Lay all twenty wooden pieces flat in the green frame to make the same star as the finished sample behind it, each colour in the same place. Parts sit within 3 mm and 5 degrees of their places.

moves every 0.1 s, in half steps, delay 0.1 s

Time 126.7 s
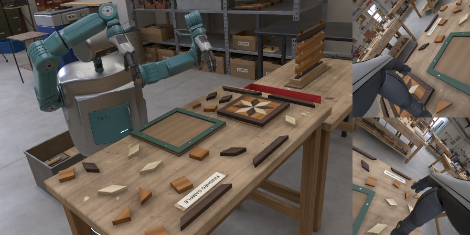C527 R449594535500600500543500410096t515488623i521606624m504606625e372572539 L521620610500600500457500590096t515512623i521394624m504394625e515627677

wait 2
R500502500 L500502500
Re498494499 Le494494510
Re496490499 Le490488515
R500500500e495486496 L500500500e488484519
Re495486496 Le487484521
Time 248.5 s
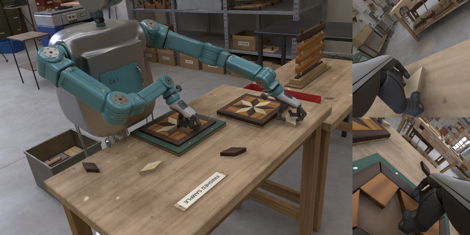C527 R496670555503600503571500430023t517520607i517572608m507545564e435618511 L604676560500600500404500529023t516479607i516426608m506456574e529609616

R463470446497512501500t499496500m500500506 Lt501498500i500502500m500500501
R445476418497520501500m500500506 Lt500501499i500501499m500500499
R432488402499526502500m500500506e461466413 Lt500498498i500503498m500500497
R428496396499528502500e466436407 L500498500t500496499i501505498
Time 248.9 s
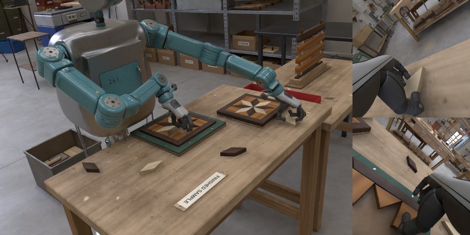C527 R486664539503600502561500421030t516516607i516578608m507544571e429614497 L604676560500600500404500529021t516479606i517428607m506456573e529609616

R425500390499528502500m500500503e463420410 L500482500m500500497
R425500390499528504500e459414419 L497464501t501494499i501506499m500500497
R425500390499528504500e455410428 L480442501500506500500m500500497
R425500390499528504500e440430435 L456432502500514500500m500500497
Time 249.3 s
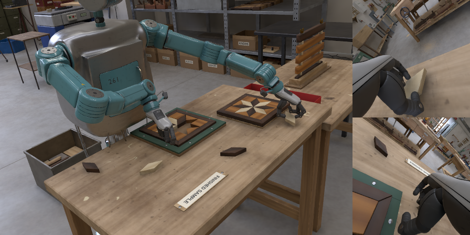C527 R472664519503600501546499411030t516516607i516578608m507544574e423601483 L603671560500600500404500530021t516478607i517429607m506456570e530608618

R423500392501528503500e420460442 L421444503500524500500i501506498m500500497
R423502392501528503500 L388468505499532502500m500500497
R425502392499528504500 L370488506501536503500
R427500393499526504500 L367498505501538503500m500500497
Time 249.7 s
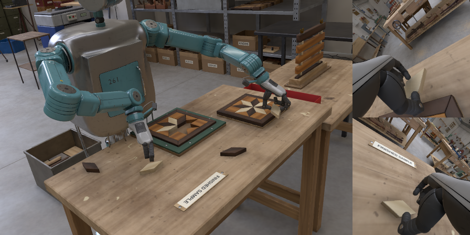C527 R454664493502600501525500403030t516516607i516578608m507544574e401590467 L581660561501600500413501550020t517478607i517429608m506456566e530604640

R430500396499526502500 L367502505501540503500
R435500403499524502500 L367502505499540502500
R452506431499518502500 L367502505499538502500t500494498m500499498e490484546
R471512460499510502500 L367502505501538503500
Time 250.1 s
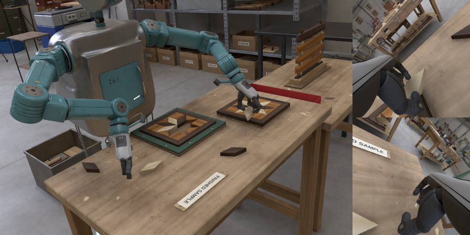C527 R442665475500600501509501400030t516516607i516578608m507544574e385587463 L557660561501600500428501570020t517478607i517429608m506456564e528603649

R488510482 L367502505501540503500
R498506495 L366502507501540503500
L369502505499538502500
L376504504499536502500
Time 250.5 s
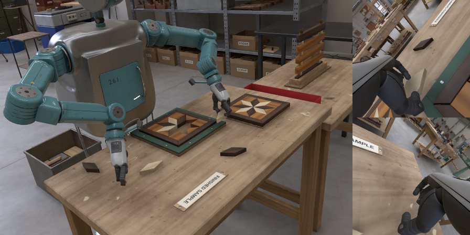C527 R439666471500600500507500400030t516516607i516578608m507544574e381587463 L525660562501600500453501588021t517478607i517429608m506455563e525601656

L404510503501528503500
L439516501501518503500
L471518501500510500500
L489512500500504500500
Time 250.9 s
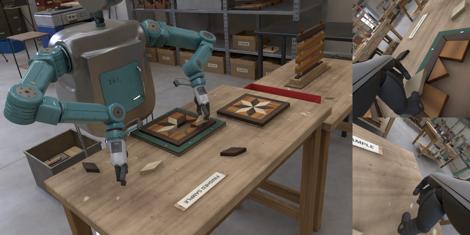C527 R439666471500600500507500400030t516516607i516578608m507544574e381587463 L511663563500600500467500594021t517478607i517429608m506455563e525604655

hold
hold
hold
B499501499
B493505491
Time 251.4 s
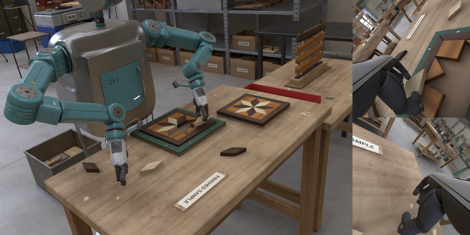C527 R439666471500600500507500400030t516516607i516578608m507544574e381587463 L510664563500600500468500595021t517478607i517429608m506455563e524605655

B482512476
B470521459
B461528447
B456532440
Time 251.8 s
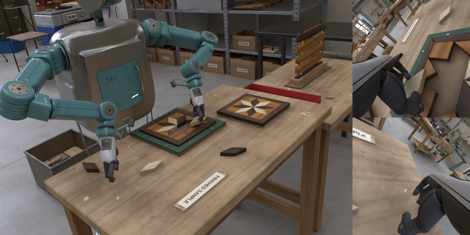C527 R426667480500600500498500400030t516516607i516578608m507544574e370587474 L505664565500600500476500597021t517478607i517429608m506455563e527605656

L502500501 B456533439
B459531443
B465525452
B475518466
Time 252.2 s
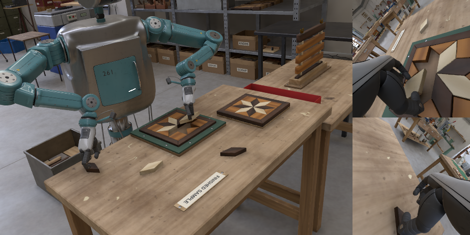C527 R403666503500600500480500402030t516516607i516578608m507544574e347587506 L496664572500600500494500600021t517478607i517429608m506455563e534605657

B488509483
hold
hold
hold
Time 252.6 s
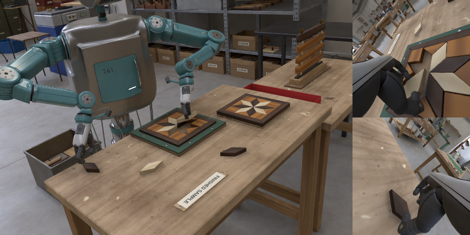C527 R398666509500600500475500403030t516516607i516578608m507544574e340587519 L494664573500600500499500600021t517478607i517429608m506455563e536605657

hold
hold
hold
hold
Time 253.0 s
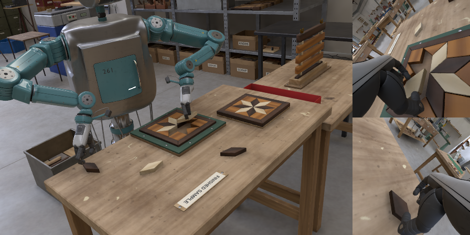C527 R398666508500600500475500403030t516516607i516578608m507544574e340587519 L494664573500600500499500600021t517478607i517429608m506455563e536605656

R500508500 L499504497500498506500
R503518499 L500508496499496514500
R503530499 L500510496500494515500
R500536500 L500508496499496513500
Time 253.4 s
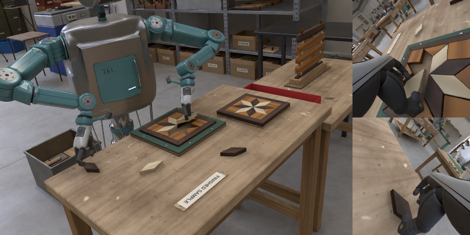C527 R398669508500600500475500403030t516516607i516578608m507544574e340588519 L494665572494600500497500600021t517478607i517429608m506455563e536605657

R500534500 L499508497499498508500
R500526500 L500510500500498504500
R500516500 L500514500
L500516500
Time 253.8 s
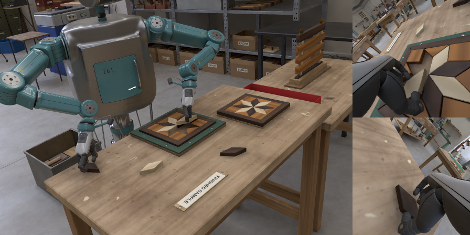C527 R398676508500600500475500403030t516516607i516578608m507544574e342592519 L493667572488599500495500600021t517478607i517429608m506455563e536605658

L500514500
L501512503500502500500
L504510506500504500500
L506508507500504500500
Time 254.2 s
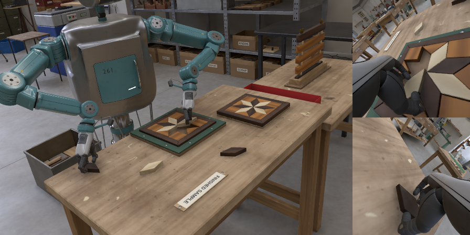C527 R398676508500600500475500403030t516516607i516578608m507544574e342592519 L493670572488599500496500600021t517478607i517429608m506455563e535606658

L504504506500504500500
L503502503
L502502501
hold
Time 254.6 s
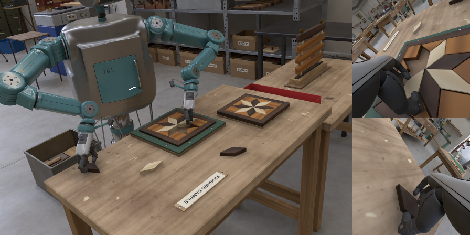C527 R398676508500600500475500403030t516516607i516578608m507544574e342592519 L494671573488599500498500600021t517478607i517429608m506455563e536605659

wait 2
Rt501505500i501495500 Lt500497499i500503499
Rt501511500i501489500 L500500500500502500500t501500500i500501500
Rt500502499i500498499 Lt500501500i500499500
Rt500500499i500499499 L501496498500500500500t500502500i500498500
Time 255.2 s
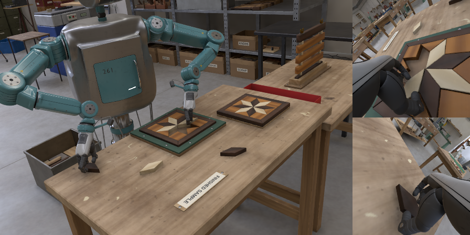C527 R398676508500600500475500403021t516522607i517572608m507544574e342592519 L494671573488599500499500600021t517478607i517429608m506455563e536605659

Ri500498499 L506482491500496500500t499503500i500497500
Rt501502499i501495499m500500498 L513470477500494500500t498506501i499493500m500501505
Rt500504499i501493498m500500497 L534468447499488497500t499504500m500502507
Rt500503500i500496499 L553476416500480496500m500501509
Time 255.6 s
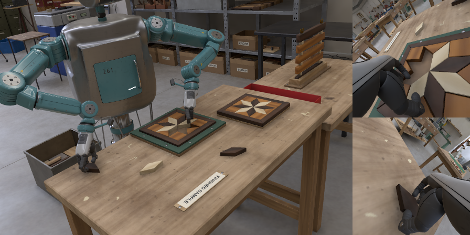C527 R398676508500600500475500403022t516521606i517571607m507544573e342592519 L497667570488599500495500600028t516483607i517424608m506456565e536605656

Rt500503500m500500497 L564486399500476494500m500500506
R500498500t500504499i500495499m500500497 L569494392500474494500m500499504e490520416
R500484500i501494499m500500497 L570498390500474494500m500500503
R504466501500498500500t500505498i501493498m500500497 L571500388501474492500
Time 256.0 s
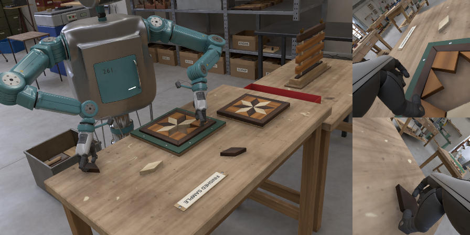C527 R398675508500600500475500403021t516521607i517571607m507544569e342592519 L509664551492600498480500598030t516484607i516422608m506456572e535609644

R516444509500490500500 L571502388501472492500m500500501
R535432520500476500500m500500497 L570500390501472492500
R566446539500456500500 L569500392500474494500
R592470556500440500500m500500497 L564504399500476494500e453486397
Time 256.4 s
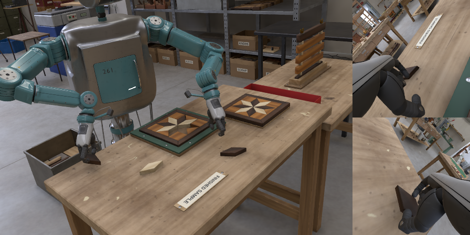C527 R402665510500600500484500401021t517521607i517571608m507544566e342587518 L524664528496600499461499592030t516484607i516421608m506457574e529611623

R604488563500432500500 L549514425500482494500
R606496564500430500500 L531520454500488496500
R606500564500430500500e573492495 L514520480
R608500565501430498500e574488497 L505512493
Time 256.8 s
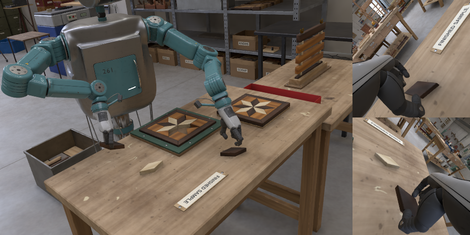C527 R422661523499600500530500405021t517521607i517571608m507544563e355585516 L534666512499600500449499586030t516484607i516421608m506456574e520609605

R608500563501428498500
R608500563501428498500 L500502500501500498500
R608500563501430498500
R608500565503430499500
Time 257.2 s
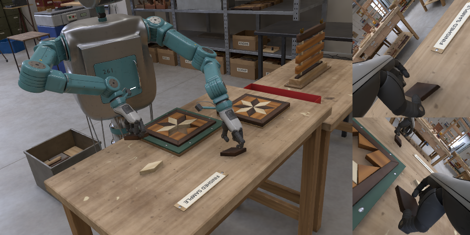C527 R448661538500600500578500438021t517521607i517571608m507544563e375582517 L535668511500600500449500586030t516484607i516421608m506456574e519610604

R608500565502428501500
R605500561501430498500e576498526
R593508552501440498500e568512529
R574516542501452498500e554524526
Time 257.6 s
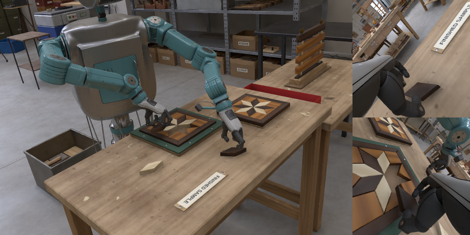C527 R468661551499600500598501479021t517521607i517571608m507544563e388580521 L535668511500600500449500586030t516484607i516421608m506456574e519610604

R544520524501472498500e532526517
R518522509501488498500e512522507
R504514500 L500498500
R500506500
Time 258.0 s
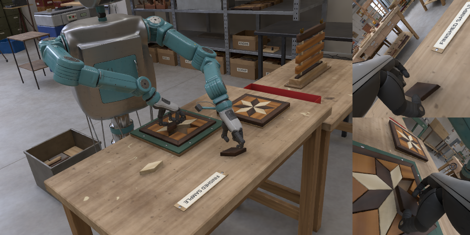C527 R478665557500600499600500503021t517521607i517571608m507544563e396585525 L535668511500600500449500586030t516484607i516421608m506456574e519610604

hold
hold
R503502497509502499500 L502510501
R506504496518504499500 L502518501
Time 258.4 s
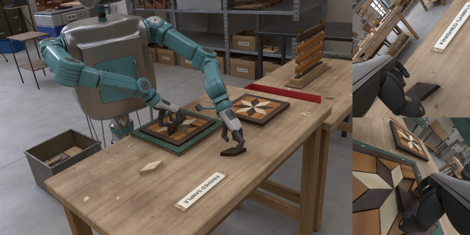C527 R478666557500600500600500502021t517521607i517571608m507544563e396585525 L535668511500600500449500586030t516484607i516421608m506456574e519610604

R503506497515504500500 L500528500
R501506496509502499500 L498534499
R501512498504502500500 L500528500
R500516500 L500518500
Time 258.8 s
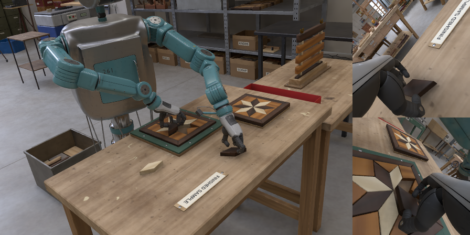C527 R479667556501599510600499500021t517521607i517571608m507544563e395587525 L535675511500600500449500586030t516484607i516421608m506456574e517612603

R499516502500500500500
R497512501500498500500
R498510499 L500500500
R498506499500498500500
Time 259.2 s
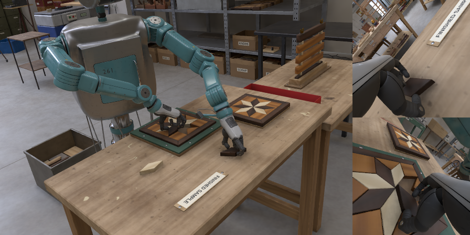C527 R479670557500599510600499500021t517521607i517571608m507544563e395588525 L535676511500600500449500586030t516484607i516421608m506456574e517613603

R498504499
R498502499500498500500
hold
R500500500
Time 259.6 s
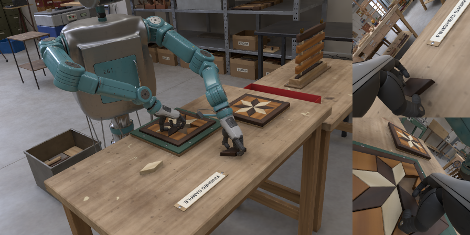C527 R478671556500599510600499502021t517521607i517571608m507544563e395589525 L535676511500600500449500586030t516484607i516421608m506456574e517613603

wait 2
Rt500503499i501496499 Lt501495500i501505500
Rt500500499i500499500 Lt501490500i501511500
Rt500499500i500501500 Lt500498499i500502499
R501498498t500498500i500502500 Lt500500499i500501500
R497484490500506500500t500497501i500503500 Li500502499
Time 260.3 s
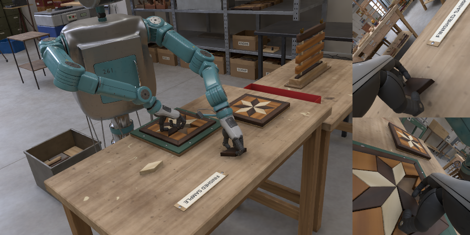C527 R478671556500599510600500502021t517521606i517571608m507544563e395589525 L535676511500600500449500586021t517478607i517428608m506456574e517613603

R492470477497516501500t499494501i499507500m500499504 Lt500498500i501505499m500500498
R481468449497534501500t499496500m500499507 Lt500496499i501507498m500500497
R471476422497552501500m500499507 Lm500500497
R465488404496564500500m500500506 Lt501495499i501505499m500500497
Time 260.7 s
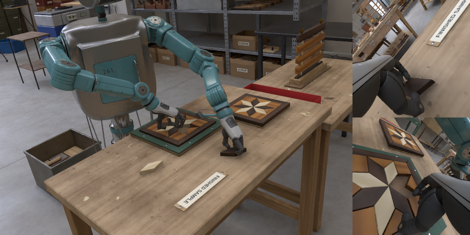C527 R476665549501600509599500484030t516516607i516578608m507543568e388588522 L535676511500600500449500586021t516479606i517430607m506456572e517613603

R464496397495568502500m499501504 L500498500t501494499i501506499m500500497
R464500395495570502500m499501503 L500484500m500500497
R463500395494572504500 L499464504m500500497
R464500395496572505500m500500501 L488442514500504500500t500495498m500500497
